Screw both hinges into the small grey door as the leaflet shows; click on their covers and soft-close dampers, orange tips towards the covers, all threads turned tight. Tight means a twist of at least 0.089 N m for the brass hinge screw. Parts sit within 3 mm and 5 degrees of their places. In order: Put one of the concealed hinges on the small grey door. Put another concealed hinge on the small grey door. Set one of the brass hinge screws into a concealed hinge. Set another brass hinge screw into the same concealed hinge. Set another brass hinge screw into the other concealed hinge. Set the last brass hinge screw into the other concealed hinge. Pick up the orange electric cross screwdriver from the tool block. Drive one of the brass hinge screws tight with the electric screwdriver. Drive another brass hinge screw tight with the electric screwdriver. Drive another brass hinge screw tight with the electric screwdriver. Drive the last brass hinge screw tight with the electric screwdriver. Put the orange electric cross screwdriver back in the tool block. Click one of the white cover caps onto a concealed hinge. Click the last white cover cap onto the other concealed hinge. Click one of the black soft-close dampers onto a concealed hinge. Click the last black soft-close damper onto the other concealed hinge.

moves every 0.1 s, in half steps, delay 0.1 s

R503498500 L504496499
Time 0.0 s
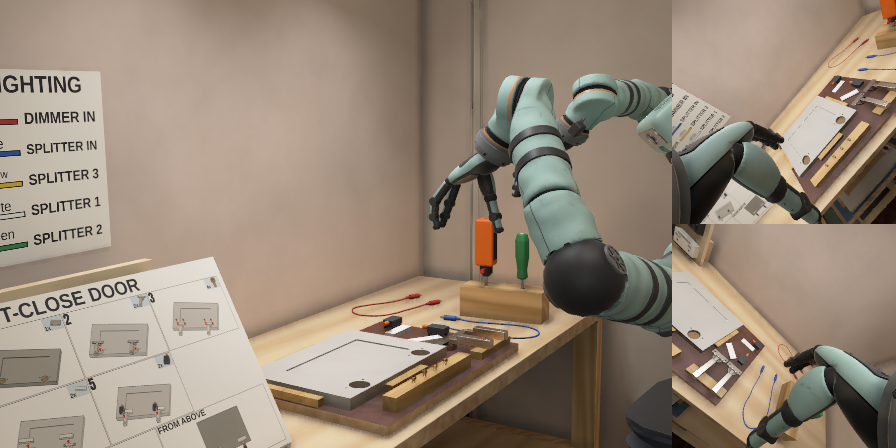C509 R595548626500600500423500564081t513490603i518589604m503590605e667510664 L547550547500600500576500435081t513510603i518411604m503410605e570555477

B500503499
B499510498
L500498497 B499519496
B498529494
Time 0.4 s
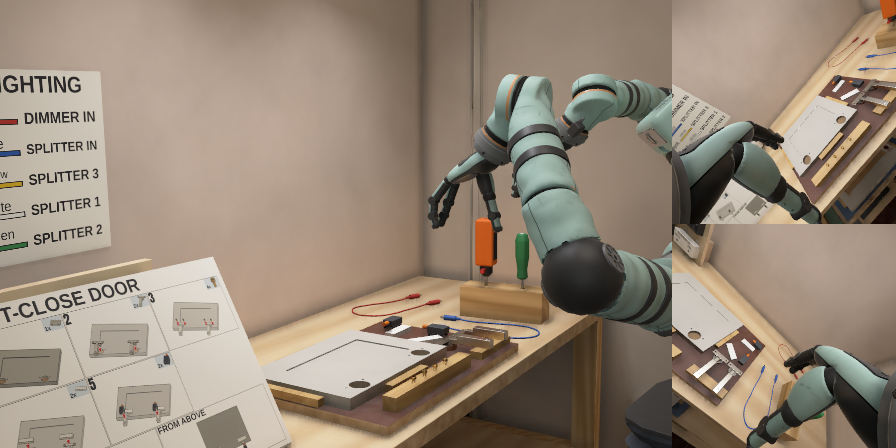C509 R595548625500600500424500565081t513490603i518589604m503590605e666510662 L546549546500600500576500435081t513510603i518411604m503410605e568555475

B498538492
B497546491
B497553489
B497558488
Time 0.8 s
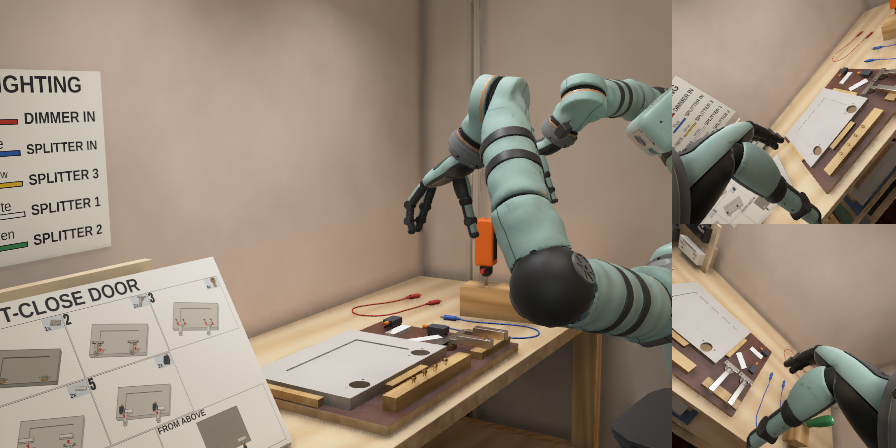C509 R585548612500600500425500567081t513490603i518589604m503590605e659510650 L535550534500600500574500433081t513510603i518411604m503410605e557555465

B497563487
B496566486
B496567486
R503496498 B496567486
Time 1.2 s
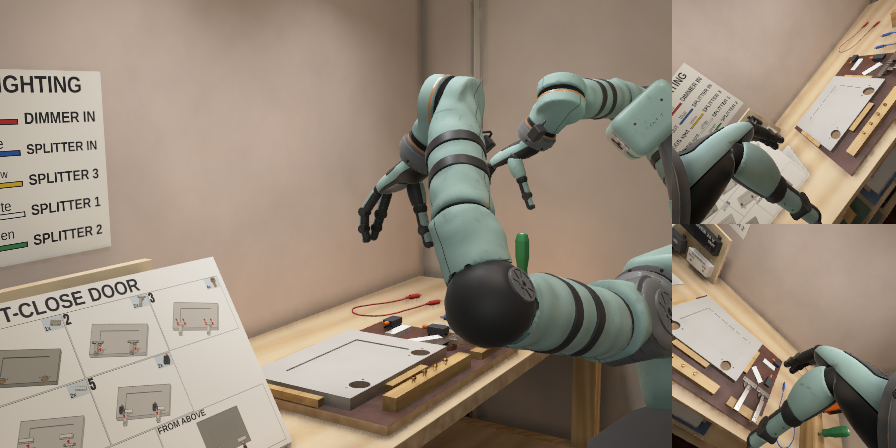C509 R570548593500600500428500570081t513490603i518589604m503590605e646510628 L516550517501600500572500430081t513510603i518411604m503410605e536555448

B497566487
B497563487
B497558488
B497552489
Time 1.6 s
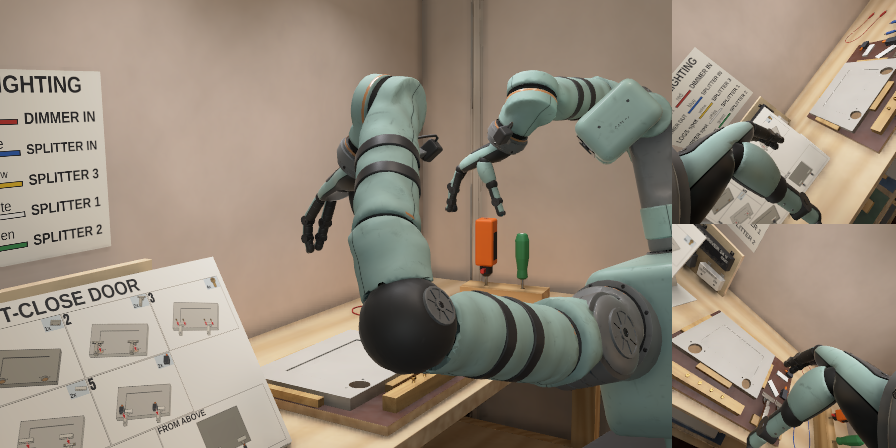C509 R553548574500600500431500573081t513490603i518589604m503590605e631510607 L497550501501600500569500427081t513510603i518411604m503410605e514555431

B497546491
B497538492
B498529494
B499520496
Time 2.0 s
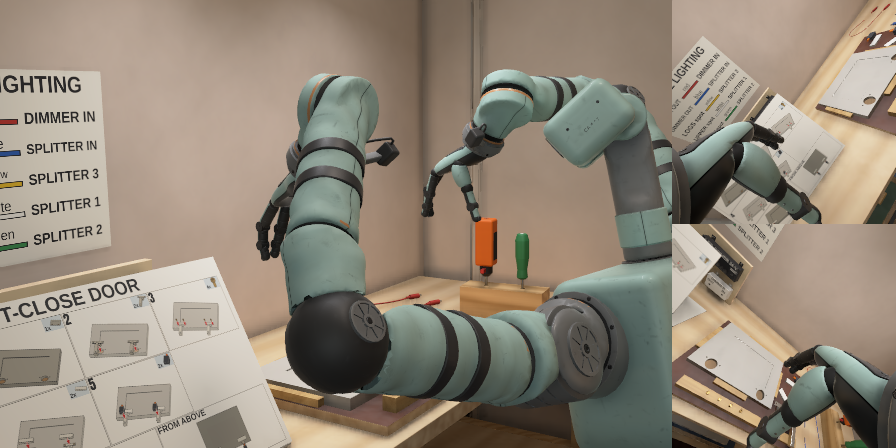C509 R542548561500600500433500575081t513490603i518589604m503590605e619510590 L483550490501600500567500425081t513510603i518411604m503410605e495555418

B500510498
hold
hold
hold
